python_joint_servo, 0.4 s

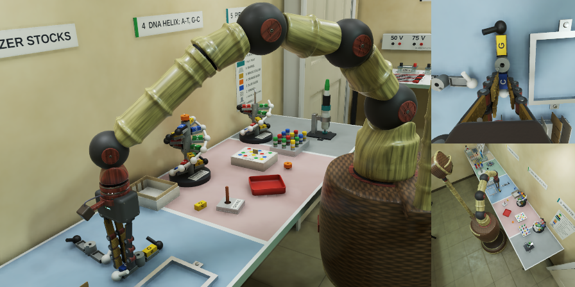R joints -32 40 27 61 0 52 144, 646 384 38, 1 1 -100, -93 38 0, 17. Torso joints 164. Base. Camera 231 1060 603, 24 -90 -35, -97 -24 -5
arm.servo_j([-0.555, 0.692, 0.470, 1.063, 0.007, 0.900, 2.510])
arm.gripper.move(0.017)
torso.move(0.164)
base.move(0.000, 0.000, 0.000)

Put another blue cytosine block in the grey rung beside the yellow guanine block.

arm.servo_j([-0.554, 0.707, 0.473, 1.057, 0.011, 0.891, 2.507])
arm.gripper.move(0.012)
